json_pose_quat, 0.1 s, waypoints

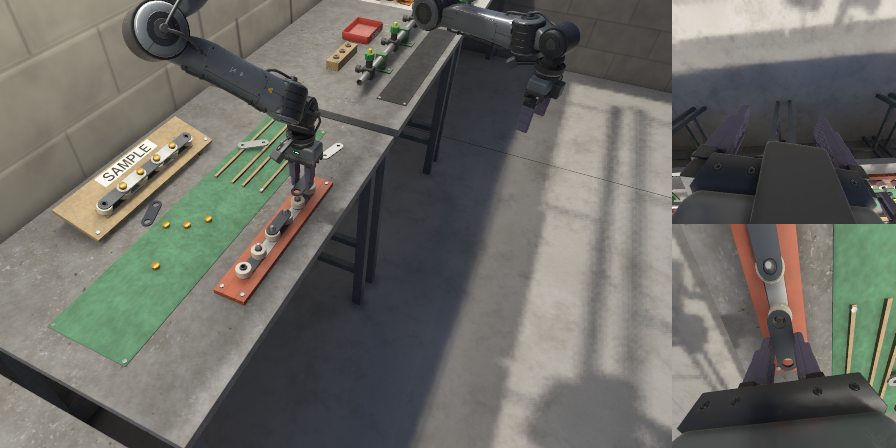R 160 -299 927, 0 0 -100, -96 -27 0, 29. L 526 185 1041, 0 0 -100, 0 -100 0, 94. Base. Camera 831 -975 1726, -45 54 -71, 76 65 2
{"right": {"position": [0.160, -0.299, 0.927], "rotation": [0.002, 0.796, -0.605, 0.000], "gripper": 0.029}, "left": {"position": [0.526, 0.185, 1.041], "rotation": [0.000, -1.000, 0.000, 0.000], "gripper": 0.094}, "base": [0.000, 0.000, 0.000]}

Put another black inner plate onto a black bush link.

{"right": {"position": [0.159, -0.299, 0.925], "rotation": [0.002, 0.798, -0.603, 0.001], "gripper": 0.000}}
